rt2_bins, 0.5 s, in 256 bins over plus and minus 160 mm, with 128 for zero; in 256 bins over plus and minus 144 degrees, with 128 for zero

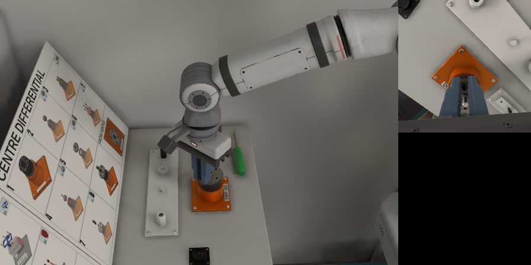R 599 -17 79, 0 0 -100, 77 -64 0, 9. Base. Camera 595 675 794, 1 -76 -65, -100 0 -2

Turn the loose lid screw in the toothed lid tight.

0 124 129 128 128 128 170 255 128 128 128
